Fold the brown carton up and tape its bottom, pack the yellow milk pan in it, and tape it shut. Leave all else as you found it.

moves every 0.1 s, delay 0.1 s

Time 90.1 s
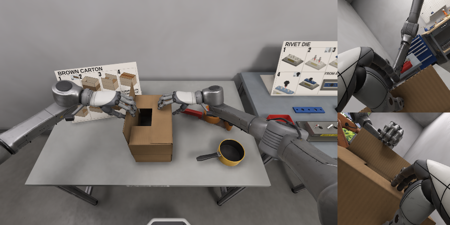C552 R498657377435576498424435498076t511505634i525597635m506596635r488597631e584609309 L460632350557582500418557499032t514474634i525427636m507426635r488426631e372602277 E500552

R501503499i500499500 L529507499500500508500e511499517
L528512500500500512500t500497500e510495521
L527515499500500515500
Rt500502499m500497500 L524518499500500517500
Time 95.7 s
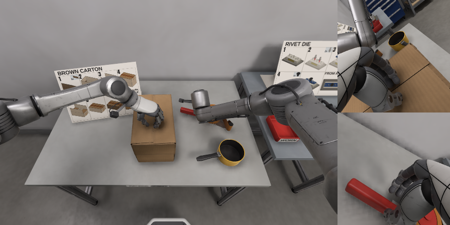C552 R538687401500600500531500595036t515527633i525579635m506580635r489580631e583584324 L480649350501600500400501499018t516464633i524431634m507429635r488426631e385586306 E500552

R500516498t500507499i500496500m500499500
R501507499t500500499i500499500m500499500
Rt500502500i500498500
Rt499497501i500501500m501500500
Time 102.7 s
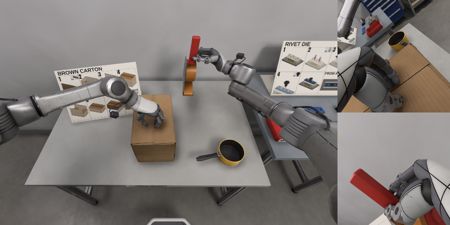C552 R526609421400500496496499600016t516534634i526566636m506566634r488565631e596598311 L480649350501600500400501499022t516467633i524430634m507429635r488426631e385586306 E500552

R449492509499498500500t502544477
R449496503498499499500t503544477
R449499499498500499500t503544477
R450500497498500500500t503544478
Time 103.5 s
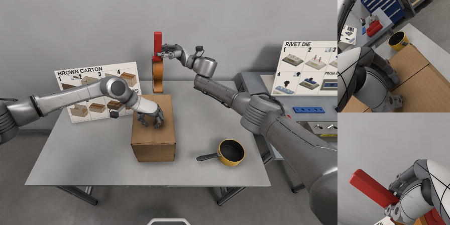C552 R486609424400500492492506600016t516534634i527566636m506566635r489565631e568595321 L480649350501600500400501499022t516467633i524430634m507428635r488426631e385586306 E500552

R481516504494501500500t503544477i495476489
R484513503494501500500t503544477
R491506500t503544477
R498499498t503544478i493478491
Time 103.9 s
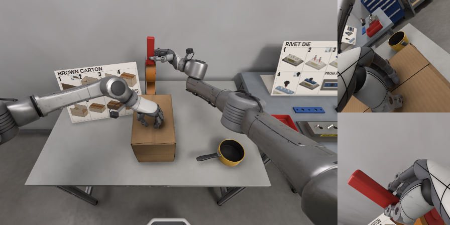C552 R478616426400499492492513599015t516534634i529565635m506566635r489566632e553594323 L480649350501600500400501499022t516467633i524430634m507428635r488426631e385586305 E500552

Rt503544478
Rt503544477i493478490
Rt503544477i494476489r500492497
Rt503544477
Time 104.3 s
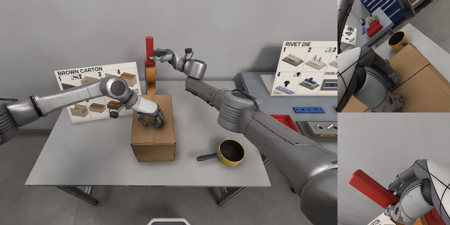C552 R478616427400500493493514599016t516534634i527566636m506566635r489566632e550593323 L480649350501600500400501499022t516467633i524430634m507429635r488426631e385586306 E500552

R504498496495500500500t503544477
R508499495488500499500t503544477e524495505
R512501494483499499500t503544477e530490507
R513501495481499499500t503544477e524484508
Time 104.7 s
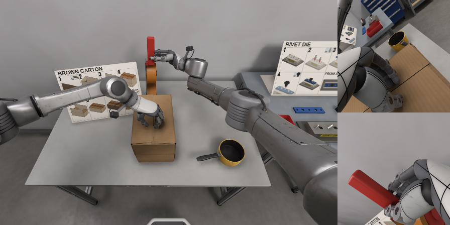C552 R479617426400500493493525597016t516534634i528565635m506566635r489566632e556592323 L480649350501600500400501499022t516467633i524430634m507428635r488426631e385586305 E500552

R509498495481499499500t503544477e521472512
R504497494481500498500t503545477r500490496e519458517
R503499492480500498500t504545477i493478490e510448519
R503501491479499498500t504544477r500487495e493442518
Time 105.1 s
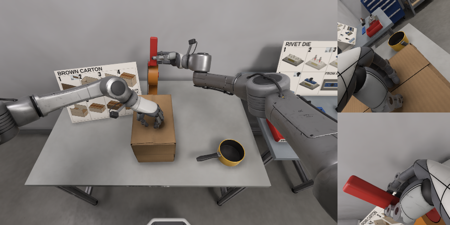C552 R482617425400499492493549587016t516534634i529563635m507568635r490571633e567581328 L480649350501600500400501499022t516467633i524430634m507429635r488426631e385586305 E500552

R505497492483500498500t504544478i493480491r499485494e488448514
R505490492489500498500t504545477i495481491m499485494r499484494e494463508
R503486489494500499500t504545478e503476505
R501483488497499500500t504545477i497481492r498484494e507483502
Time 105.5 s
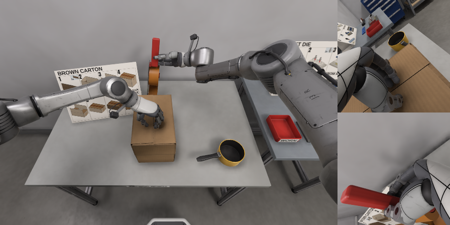C552 R484616424400500493494562578018t516533635i526563634m507570636r491577633e568563333 L480649350501600500400501499022t516467633i524429635m507428635r488426631e385586305 E500552

R501482486499499500500t504545477i495482492
R500483485502499500500t505546477r497484494
R499485481505499501500t505546477r498485495
R499487475508499502500t505546477
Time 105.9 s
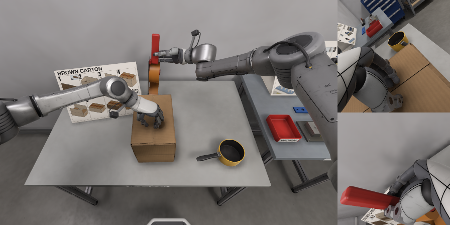C552 R484609420400501493495557582018t516533635i524563635m508570636r491577632e576558333 L480649350501600500400501499022t516467633i524429635m507428635r488426631e385586305 E500552

R499486471511499502500t505546477r498486495
R499486470512499502500t505546477i498482492
R498487469513499503500t505546477
R497490468514499503500t505546477r498487496
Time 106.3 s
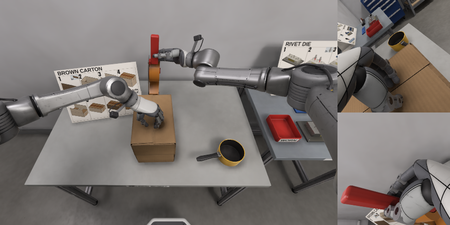C552 R485604411400501493494538592018t516533635i525563635m507570636r490577631e591572326 L480649350501600500400501499022t516467633i524430635m507428635r488426631e385586305 E500552

R498492468515499503500t505545477r498488496
R499492469515499503500t505545477
R499493469515499503500t505545477
R499495469515499502500t505545477
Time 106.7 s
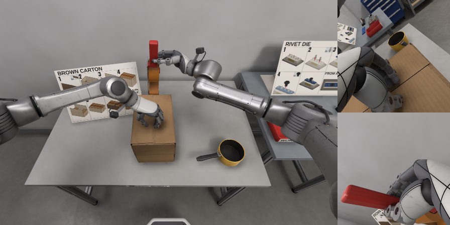C552 R485601399400501493493514599017t516533635i525563635m507570636r490576631e596595313 L480649350501600500400501499022t516467633i524429635m507428635r488426631e385586305 E500552

R499497469514499502500t505545477
R500498469513500503500t505545477
R500500468511500503500t506545477
R501501467508499502500t506545477
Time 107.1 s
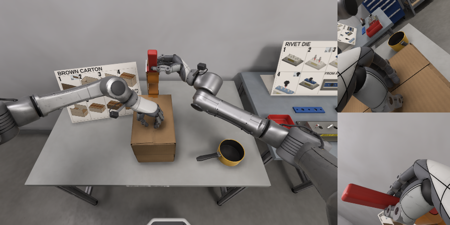C552 R485600387400501493493491599017t516533635i525563635m507570635r489576631e596610302 L480649350501600500400501499022t516467633i524430635m507428635r488426631e385586306 E500552

R502502465505499501500t506545477r499490497
R502503464503500501500t506545477
R503503464501500501500t506545477
R503502464t506545477
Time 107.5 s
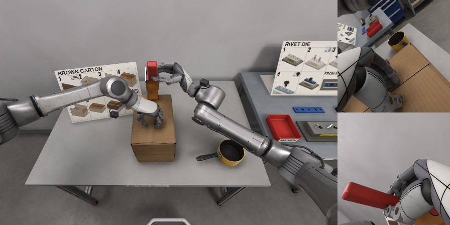C552 R485601373400500493493482598017t516533634i525563635m507570635r489575631e597620291 L480649350501600500400501499022t516467633i524430635m507428635r488426631e385586306 E500552

R503502473t506545477
R501502487t506545477
Rt506545477m499484494
Rt506545477
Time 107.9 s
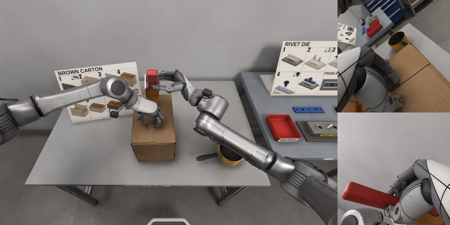C551 R486601364400500493493481598017t516533634i525563635m507570635r489575630e598625283 L480649351501600500400501499023t516467633i524429635m507428635r488426631e385586307 E500552

Rt506545477 Lt499502501m500501500r500503500
R501502497t506545477 L496496501500499499500t500491498i500505499m500504499r500508500
R502503491t506545477 L491483503500499495500t502476492i499513496m500508497
R502502487499500500500t506545477 L485479505500498489500t504463483i498522492m499512496
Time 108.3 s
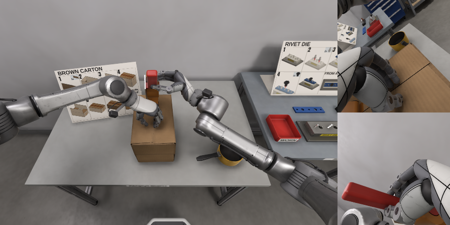C552 R486601363400500492492481598017t516533634i525563635m507569635r489575630e598625282 L479648351502600500400502499016t516463632i524432634m507431634r488431631e384586306 E500552

R501502484t506545477 L478486507501498484500t503468483i498518492m499510496r500502500
R501502484499500499500t506545477 L474495508501497481500t496518507i501492503m500495503r500502500
R501502485500500499500t506545477 L473498510501497480500t496518508i500496503m501495504r500504500
R501501484t506546476i497483493m499483493 L474499513500496482500t497513507m501498504r500504500
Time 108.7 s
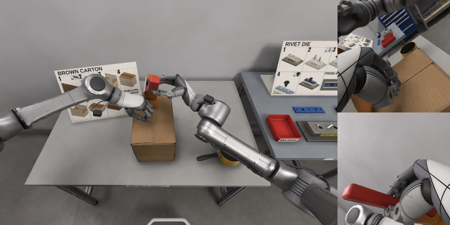C552 R487601358400500493493480598018t516533635i525563634m507570636r489575631e599627277 L472643353521598502402521497000t520447627i524437633m506439631r488434631e377591295 E500552

R502501484499499500500t506546476m499485494r500492498 L480502510499497485500i500501501r500503500
R503502485t506546477 L488506507499498490500i500504500m500504500
R503503486t506545477m499484494 L494511503i500504500
R503503486499500500500t506545477 L498513502t500495498i500502499
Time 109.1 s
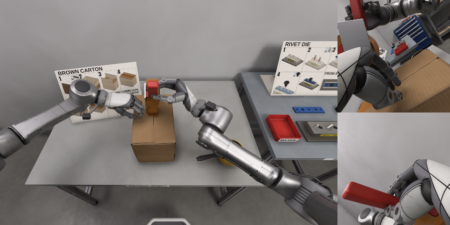C552 R487601351400500492492479597017t516533634i525564635m507570635r489575630e600629272 L464644358542591503410542493007t517460634i525436635m507438635r489439631e376600286 E500552

R502502485t506545477m499484493 L500514501t501489497i499504498m500503499
R502502479500500500500t506545477 L500510501t500500501i500501500m500501500
R503503469t506545477 Lt499501500
R504504462501500500500t506545477 Lt500496498i500505499m500503499
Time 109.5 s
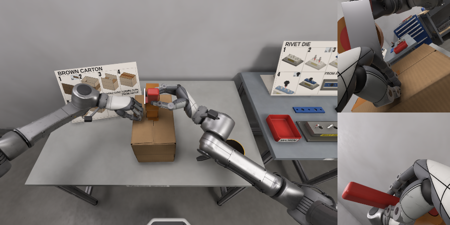C552 R488601343400500492493477597017t516533634i525564635m507570635r489575630e601631266 L464649358542591503410542493000t518452632i524439635m507440635r489439631e378603286 E500552

R504504460501500500500t506545477 Lt498508502i500501500m500499500
R503504460501500500500t506545477 Lt498510504
R503505460502499500500t506545477m499483493 Lt498511504i500499501m500498501
R504506460504499500500t506545477 Lt498511504
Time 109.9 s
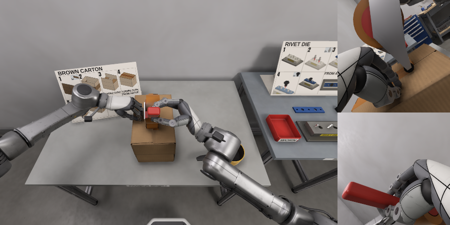C551 R489602327400500493493474596017t516533634i525564635m507570635r489575630e602635251 L464649359542591503410542493000t518453632i524439635m507440635r489439631e378603286 E500552

R504507461504500500500t506545477 Lt498512503
R503507465506500500500t506545477 Lt498513503
R502507472510499501500t506545477 Lt497514503
R501507479514499501500t506545477 Lt497514503
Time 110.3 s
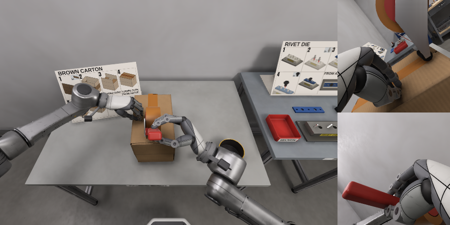C551 R490604312400500493493464593017t516533634i525564635m507570635r489575630e603636237 L464649359542591503410542493000t518455633i525439636m507439635r489439631e378603287 E500552

R501506484517500501500t506545477 Lt497515503
R501505485518500501500t506545477r500492498e499500493 Lt497516503
R501505485518499501500t506544477i497480492e498501494
R501505484519499502500t506544477i497479491e498501496 Lt497517503
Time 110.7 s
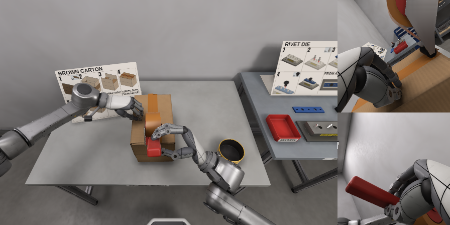C551 R491607305400500493494442581016t516535634i525565635m506569635r489572630e604635231 L464649359542591503410542493001t518456633i525439636m507439635r489439631e378603287 E500552

R501506482520500502500t506544477i497478491 Lt497517503
R501507481520500502500t506543477r500495499 Lt497517503
R501507480520499502500t506543477m500485493 Lt497517504
R500506481520499502500t506543477 Lt497517504
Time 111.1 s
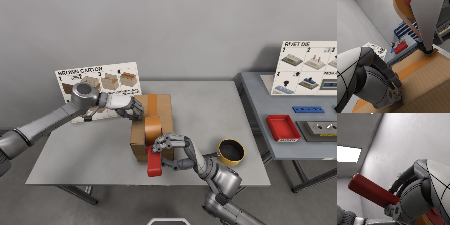C551 R491610297400500493496422563016t516535634i526566636m506568635r489570629e603635228 L464648359542591503410542493003t517458633i525439636m507439635r489439631e378603287 E500552

R500506481520500501500t506543477i495477490
R500505486516500501500t506543477 Lt497518503
Rt506543477
R500500499t506542478i500473489r500498500
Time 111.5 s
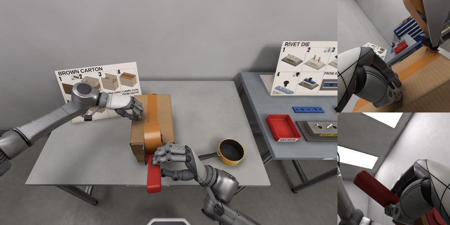C551 R491613291400500493497410544015t516536634i521568636m506567635r489566629e603636227 L464648359542591503410542493003t517458634i525439636m507439635r489439631e378603287 E500552

R500498500502499500500t505541478i501472488r500499501 Lt497518503
Rt505542478
Rt505542478r500497500 Lt497519503
R500500496500500500500t505543478i492475489r500495499 L502495503501500501500
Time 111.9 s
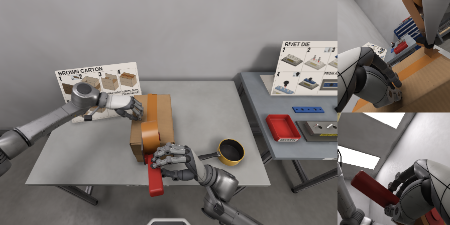C551 R491612291400500492496410543015t516535634i530566636m507567635r489568631e603636228 L464648359542591503410542493003t517459634i525439636m507439635r489439631e378603287 E500552

R499501490498500500500t505543477 L507479508501500502500
R498502487497501500500t505543478r500495499 L518476519500500506500
R498503486497501500500t505543478i503471488r500497499 L531485531500500509500t501494499
R500505489498500501500t505542478 L536497535500501510500t503486498
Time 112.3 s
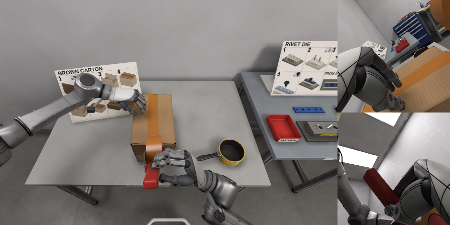C551 R491613287400501493496412547016t516536634i517569636m505566634r489563630e604635223 L469642365537593503407537493021t514477637i525439636m507439635r489439631e380598292 E500552

R502508493500500501500t504542478i502470487r500498500 L533503531500501510500t503485498
R501510496502500500500t504543478i496473488m499487494r500496499 L522507520500500507500t502491498
R500512497503500500500t505544477i493475489m499488494r500494498 L509512508
R499511496t505544477i492477490 L501515500
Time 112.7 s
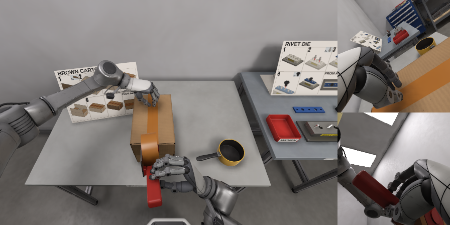C552 R490618284400500493497412548016t516534634i530566635m506566634r489565631e602635219 L479644376526597501404526493006t517461635i525439636m507439635r489439631e392593308 E500552

R499511496503500500500t505544477i495475489r500494498 L499516498
R499508501t505544478i502471488r500498500 L500512498
R499505509503500500500t504543478m500489496 L500507499
R499502511507499500500t505544477i493475489r500493498
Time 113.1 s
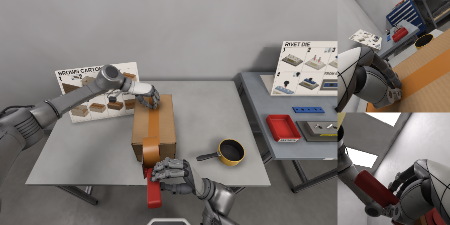C551 R490622285400500493497411546016t516534634i528566636m506566634r488564631e602635220 L479649377526596502404526493001t518456633i525439636m507439635r489439631e395595308 E500552

R500500506513500501500t505544477 Lt499505502
R500499501517500501500t505544477r500493497 Lt499507503
R500499499518500501500t504544477i504471487r500497499 Lt498509503
R500498500519500501500t504543477i505470487 Lt498511503
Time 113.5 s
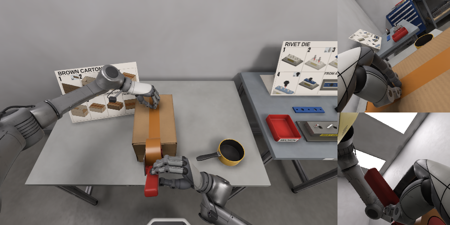C551 R490622287400500493498405530016t516535634i516569636m505565634r488559629e600637226 L479649377526596502404526493000t518454633i525439636m507439635r489439631e395595308 E500552

R500499500518500502500t504543477 Lt498512503
R499502500514499501500t503543478 Lt498513503
R499506501t503542478i501470488 Lt498513503
R500509502t503542479 Lt498513503
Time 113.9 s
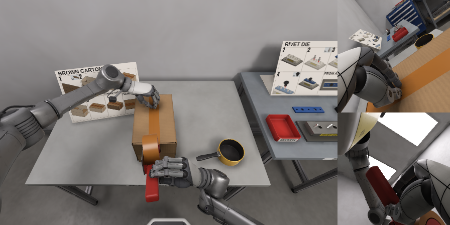C551 R490623287400500493499401512017t516536633i520572636m506566635r488559629e599638232 L479649377526596502404526493001t518456633i525439636m507439635r489439631e395595309 E500552

R500510502t502541479i502466486 Lt498513503
R500510501t502541479i504466486 Lt497514503
R500510500t502541479i503465485
R500503504498501500500t501541479i502468487e495502498 Lt497515503
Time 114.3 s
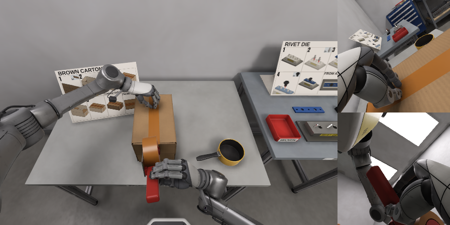C551 R490627287400500492499401511017t516536633i519572636m505566635r488559629e598638233 L479649377526596502404526493001t517457633i525439636m507439635r489439631e395595308 E500552

R500494510491501499500t501541479r500497499
R500487514486500499500t501541479 Lt497515503
R500485513484500499500t501541479i500466485
R503482506486501500500t501541479r501496498 Lt497515503
